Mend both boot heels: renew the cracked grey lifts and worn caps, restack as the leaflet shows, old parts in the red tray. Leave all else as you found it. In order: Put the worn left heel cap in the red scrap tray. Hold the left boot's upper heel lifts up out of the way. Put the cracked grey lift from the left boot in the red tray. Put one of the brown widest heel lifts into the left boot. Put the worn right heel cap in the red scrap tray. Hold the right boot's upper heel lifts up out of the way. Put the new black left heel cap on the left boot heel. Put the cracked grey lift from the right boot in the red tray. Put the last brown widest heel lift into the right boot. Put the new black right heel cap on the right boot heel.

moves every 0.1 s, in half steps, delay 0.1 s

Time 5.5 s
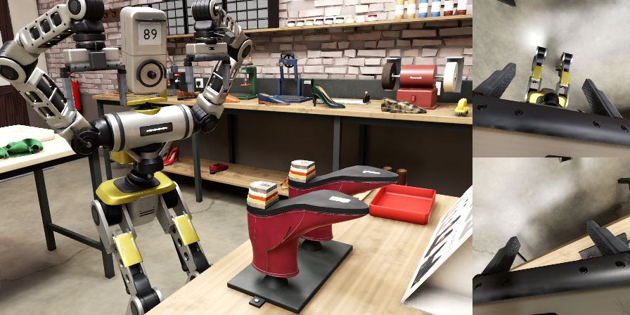C515 R418529477500600500578500563110e357502505 L477528538500600500422500437110e497497603

hold
E510510
E534535
E565567
E589593
E597601
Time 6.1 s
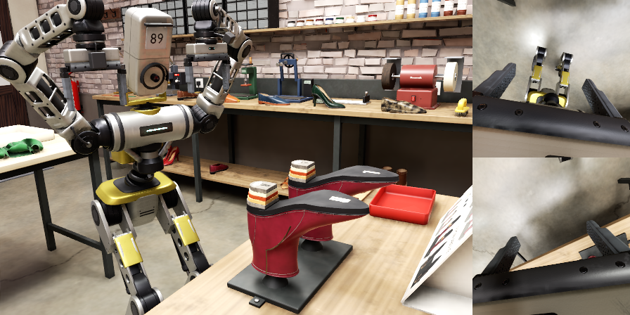C515 R418529477500600500578500563110e357502505 L477528538500600500422500437110e497497603

E585589
E556558
hold
hold
hold
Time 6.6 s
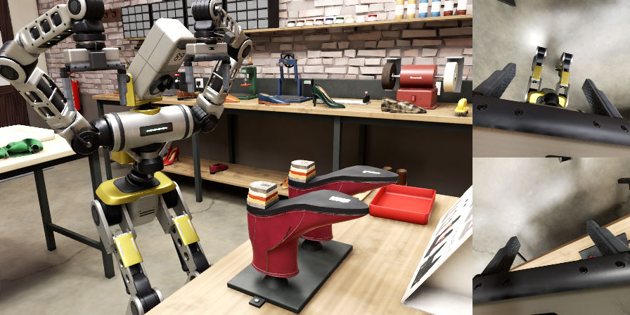C515 R418529477500600500578500563110e357502505 L477528538500600500422500437110e497497603

hold
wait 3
R500492500e500492500 L500492500e500492500
R500478500e500478500 L500478500e500478500
R500462500e500464500 L500462500e500464500
R500452500e503456501 L500452500e497458499
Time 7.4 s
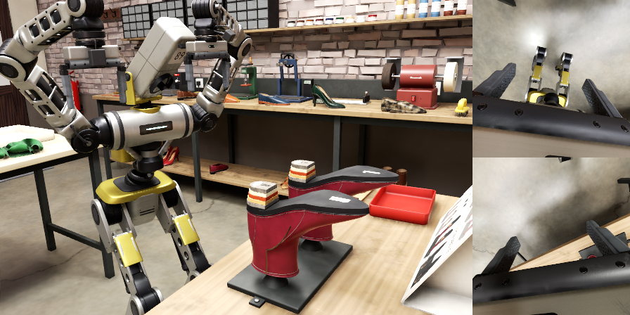C515 R418527477500600500578500563110e357500506 L477526538500600500422500437110e496494603

R500450500e503456503 L500450500e497458499
R500454500e503458501 L500454500e499460498
R500460500e500460500 L500460500e500460500
R500462500e500460500 L500462500e500460500
R500462500e500460500 L500462500e500460500
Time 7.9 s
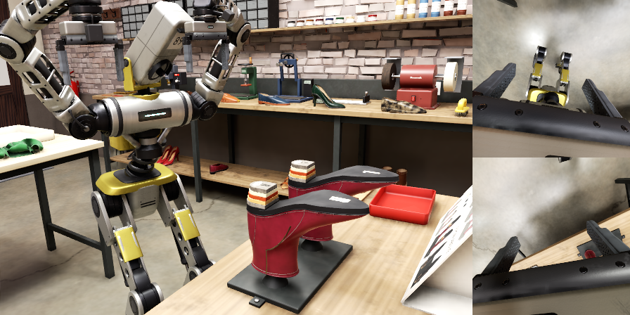C515 R418514477500600500578500563110e358488506 L477513538500600500422500437110e496483603

R500466500e497462499 L500466500e503460501
R500478500e494470496 L500478500e503466503
hold
L500500500
hold
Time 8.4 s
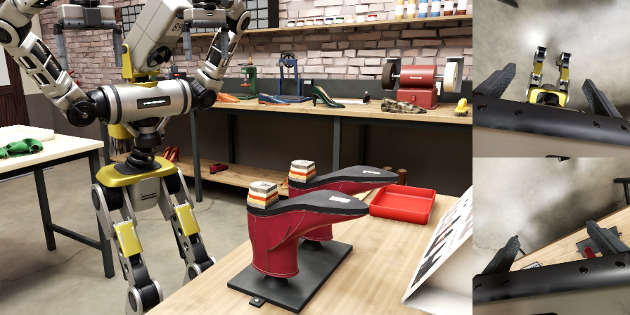C515 R418507477500600500578500563110e357480505 L477506538500600500422500437110e497474603

hold
hold
R500500500 B502500500
B509500500
B521500500
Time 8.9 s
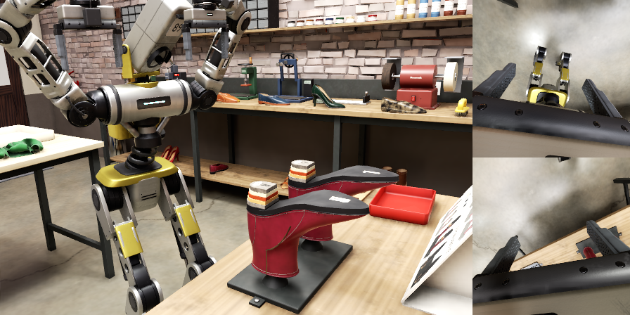C515 R418507477500600500578500563110e357480505 L477506537500600500422500437110e497474603

B533500500
B542500500
B550500500
B557500501
B562500501
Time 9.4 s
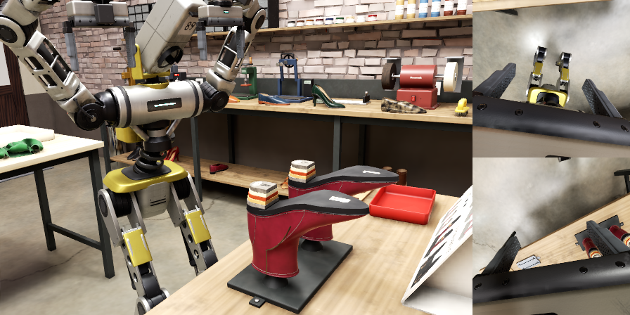C515 R431507460500600500578500563110e369480491 L490506521500600500422500437110e508474588

B565500500
B565500500
B563500500
B559500500
B554500500
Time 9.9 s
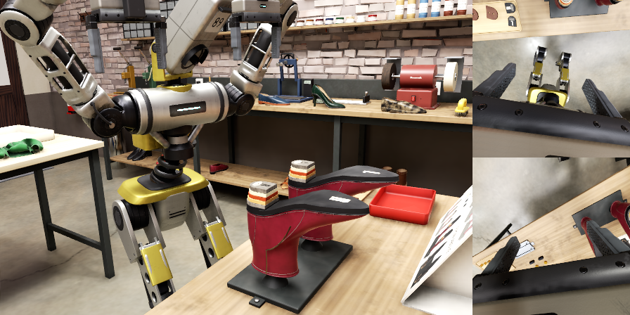C515 R454507432500600500578500563110e391480463 L513506493500600500422500437110e530474561

B546500501
B537500501
B527500500
B516500500
hold
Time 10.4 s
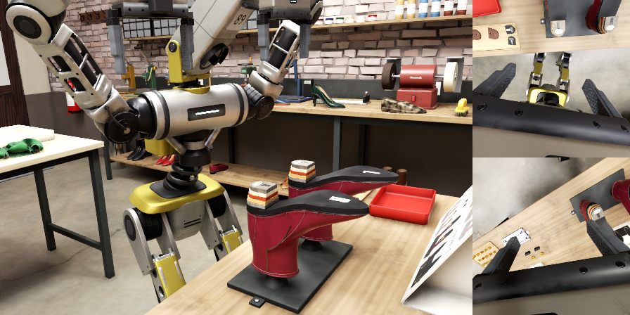C515 R468507416500600500578500563110e406480445 L526506476500600500422500437110e545474543

hold
R492510512499496498500 L501516497500496500500e513508494 B500500500
R487528521499492498500 L509536490500492500460e526518491
R480548533499488498500 L515564480500488500460e530520489
R471560550500484496500 L517584475500482500460e526518489
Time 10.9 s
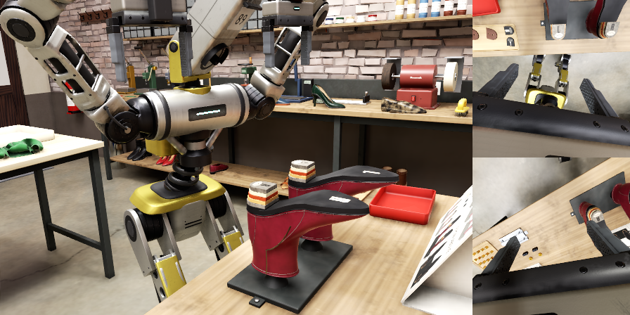C515 R466512419501600500575500566110e404481444 L528512474500600500425500434087e549476541

R463572560499480494500 L516598471500478500482e521518484
R462580563499480494500 L518606466500478500500e519520479
R462580563499480494500 L518608466500480500500e517522475
R464574562502480495500 L516602471497482499500e517522473
R469562553502482495500 L512588477497486499500e514520477
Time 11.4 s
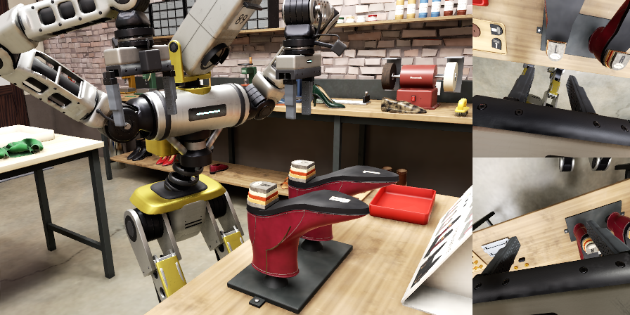C515 R456532435507600499561497579110e384494443 L533540466500600501439500421053e555482535

R476550541501486497500 L511570484500490500500e510516478
R484534529502490499500 L507548490500494500500
R490520517502494499500 L503530497
R495508509 L500514500
hold
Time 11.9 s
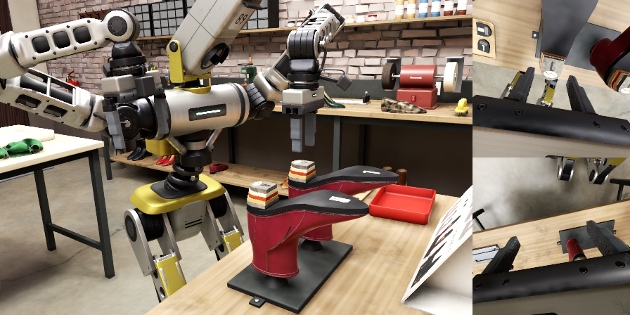C515 R451543444509600500553495585110e376505441 L535554463500600500445500417053e558486530

R500500500
hold
L500502500500498500500
L503514497
L505526496
L503530497
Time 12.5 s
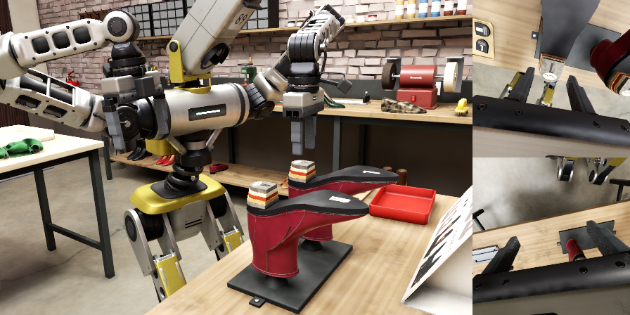C515 R451543444509600501553495585110e376505441 L535556463500600500445500416053e558486530

L502528499
L500524500
L500518500
L500512500
L500506500
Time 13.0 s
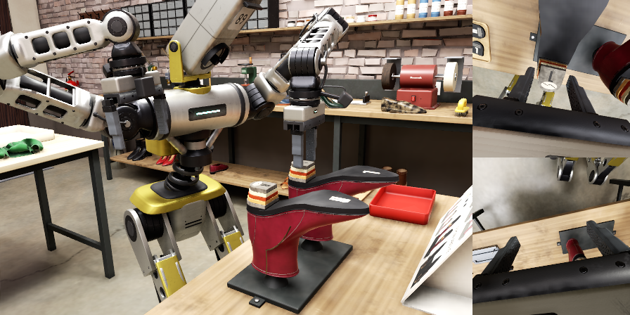C515 R451543444509600501553495585110e376505441 L535563462500600500445500416053e559489528

hold
hold
L500500500500500500472
hold
hold
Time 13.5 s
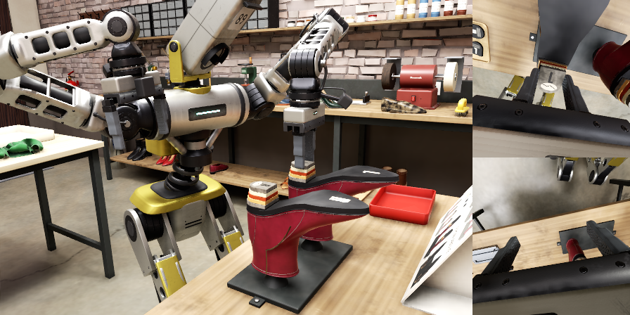C515 R451543444509600501553495585110e376505441 L535563462500600500445500416039e559489527

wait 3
R494498501500512500500 L501486502500502500500
R488496499500530500500 L504470505500504500500e495490513
R482494499500550500500 L520464520500514500500e507492530
R476494500500566500460 L539474535500526500500e525502548
R470496500500578500460 L564482551500540500500e541516565
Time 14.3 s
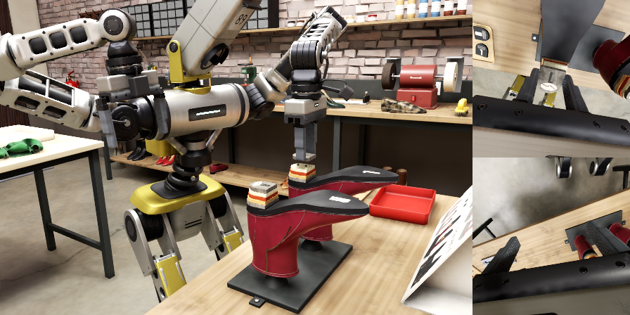C515 R449542444509600499570494571110e374506442 L537558464500600500441500419039e560488531

R465498500500582500464 L578492560500552500500e549528572
R462498497500584500500 L585516559502560499500e550540570
R459500496500584500500 L584538553502562499500e547550558
R455500496501584502500 L579556546502562499500e542554551
R452498495501584502500e478520519 L574564544500562500500e537558549
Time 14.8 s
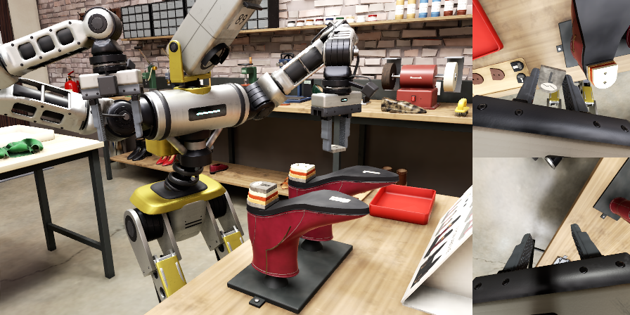C515 R439541443506600493600494502063e368513445 L557560479500600500410500457039e573497549

R452500495498584501500e470504546 L573570542499562498500e539572549
R450500496498584501500e464486573 L572574545499560498500
R447500495500582500500e466490576 L573576547499556498500
R443500494500578500500e471496569 L571574547499554498500e514568546
R447500493501568502500e477500562 L572576549502552499500e514568546
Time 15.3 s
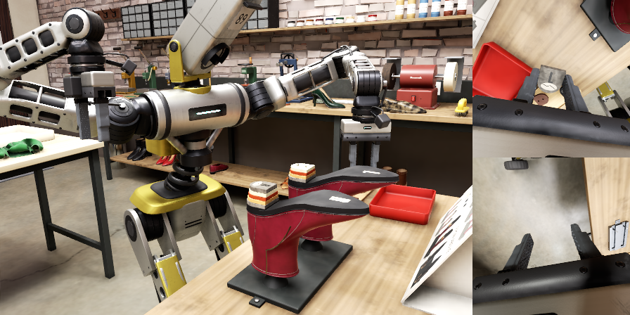C515 R425541442499600491571494430063e360515458 L578580491500600499401500512039e581514563

R455500496501556502500 L573574551502546499500e505552541
R468502497500538500500 L564564546499538498500e500540539
R481506495500524500500 L552552538499530498500e499536529
R489518490501514497500 L534536527500520500500e500526515
R496536480502510495500 L520524515500512500500
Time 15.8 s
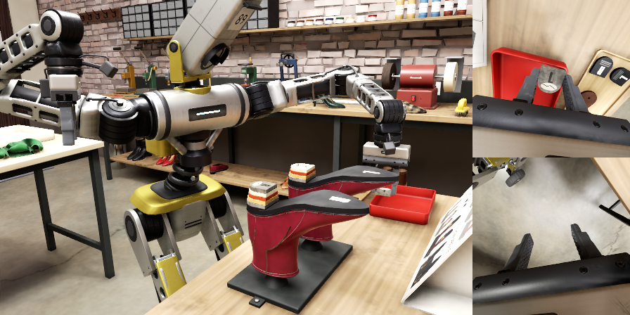C515 R415542441495600493532495405063e356515471 L595598504500600500413500550039e583528574

R499560463502512490500 L510510507499506498500
R509578450503516488500
R531576447504518483500
R556562454505520481500
R587538470504522479500
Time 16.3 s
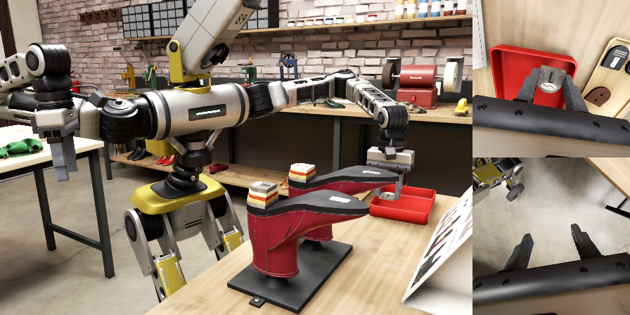C515 R417558430505600496518495402063e355520470 L598601506500600499416500555039e583530575

R613516488501524478500
R622500505500524476500
R622490519501524478500
R611486524501522478500
R600486524500518480500e597594383
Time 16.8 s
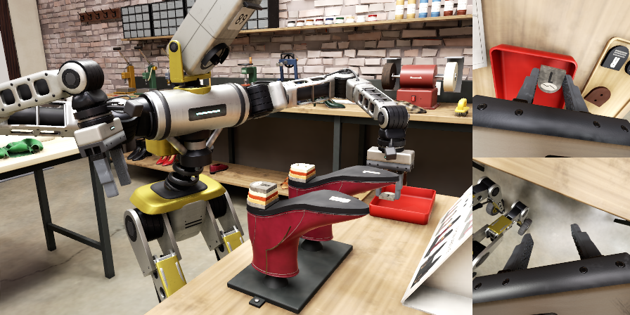C515 R445562428524597495495496400063e364529444 L598601506500600499416500554039e583530575

R597484527499518483500e615570397
R608484533498520481500e634544411
R617484538497520479500e643520427
R619484542497520479500e642494444
R618484545496522480500e633472459
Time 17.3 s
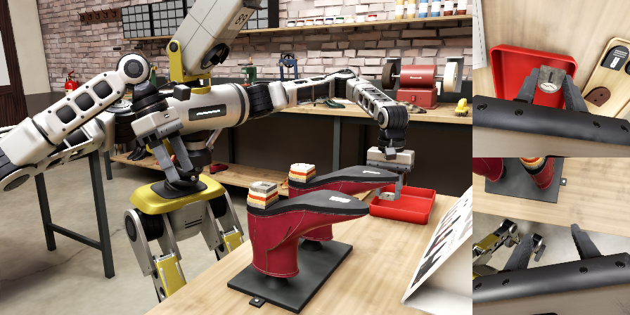C515 R474558436539591488476498403063e397546417 L598601506500600499416500554039e583530575

R618486545496520480500e630454478
R617488547496520482500e634458492
R615492548495518483500e631458506
R616494550495518483500e624454518
R613498549495516485500e622462534
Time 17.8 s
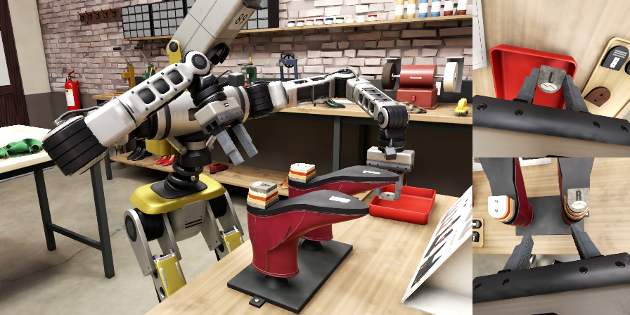C515 R506555448550583475458498409063e434535412 L598601506500600499416500554039e583530575

R606500548496514486500
R590506541497512488500
R569508533496510491500
R546508521497506493500
R526508510500504496500
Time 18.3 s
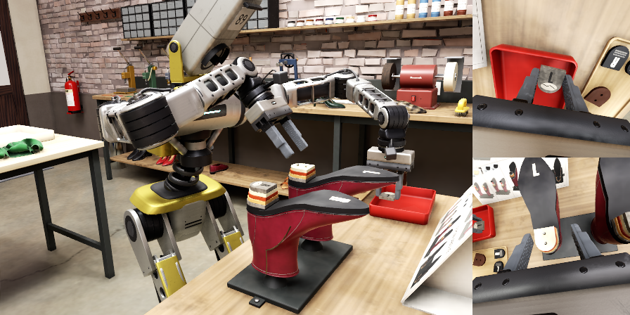C515 R532555460555575464446499416063e463529422 L598601506500600499416500554039e583530575

hold
hold
R500500500
hold
R500504500 L500506500
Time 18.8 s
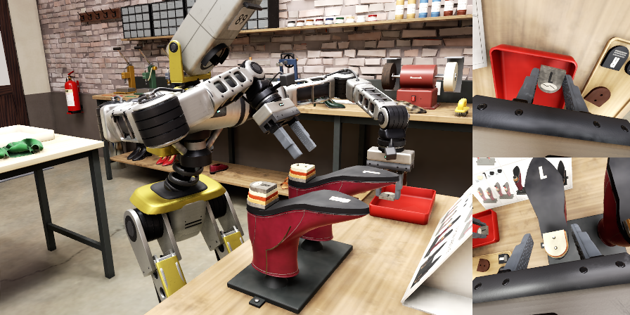C515 R536556462556574463445500417063e465529424 L598601506500600499416500554039e583530575

R500516500 L500520500
R500530500 L499534498
R500540500 L499540498
R499540498 L500540500
R499530498 L500532500
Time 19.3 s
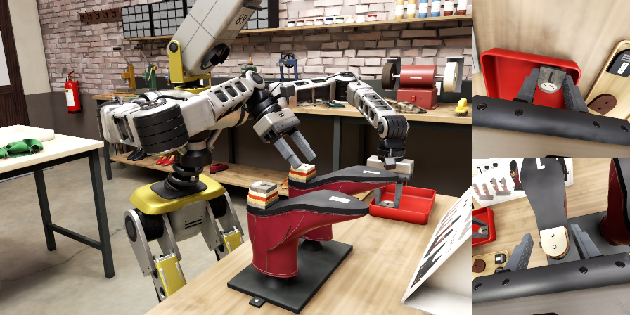C515 R536563462556574463445500417063e465532423 L598609506500600500416500554039e583532574

R500520500 L500522500
R500510500 L500514500
R500504500
R500502500 L500502500
R500502500500500500472 L500500500500500500510
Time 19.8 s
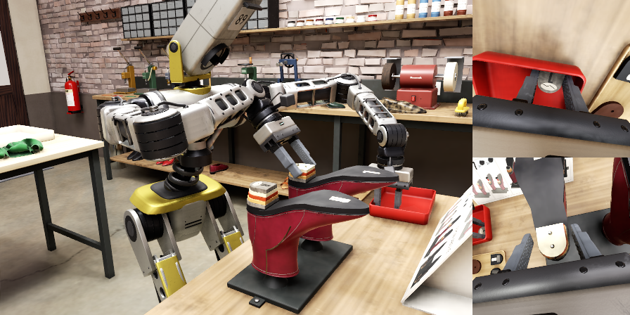C515 R536567462556574463445500417063e465535423 L598613506500600499416500554039e584534572

L500500500500500500508
hold
hold
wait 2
R500482500 L500480500
R500466500 L500460500
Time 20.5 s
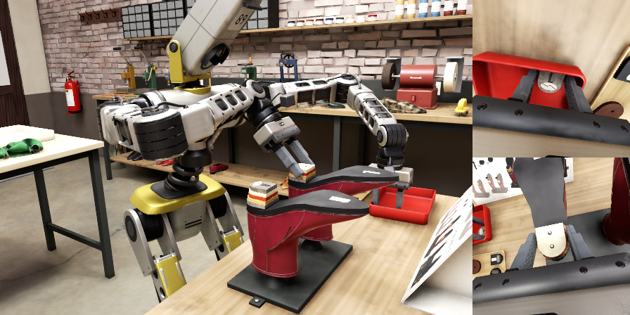C515 R536567462556574463445500417048e465535423 L598613506500600499416500554047e584534572

R500458500 L495452498
R498458495 L488452492500500500515e497480503
R488464473 L468448477
R473474444500498500500 L446442462
R459476415 L428434451
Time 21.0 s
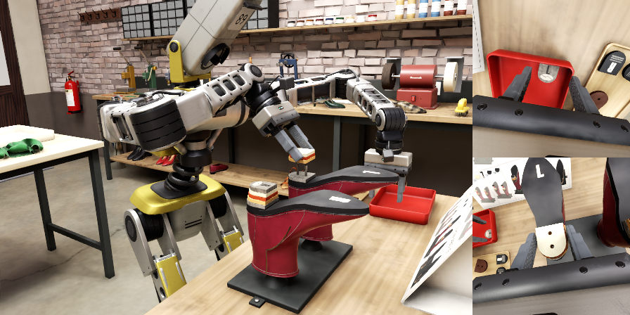C515 R535557459556574463445500417048e463530422 L595601503500600499416501554062e583530573

R450474395500498500500 L419424444
R446474386500498500500 L417418440e498452442
R444476383500498500500 L420416441e493446435
R444476383498496501500 L421416443501502502500e488446433
R444478383 L423414444
